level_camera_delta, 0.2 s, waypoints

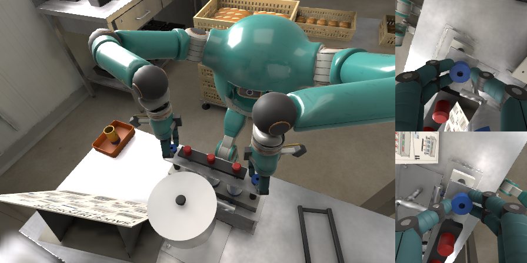R -120 515 366, 1 100 0, 1 0 100, 19, tips 0 -19 145, 12 17 146, -12 17 147. L 106 513 257, 1 100 0, -2 0 -100, 19, tips 0 19 145, 12 -17 146, -12 -17 146. Base. Camera 765, -7 77 63, 100 9 0

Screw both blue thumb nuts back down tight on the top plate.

R500501500500500500485t500522490i500483494m500482493 L500501500500500500485t500479491i500519493m500517493 B500500500
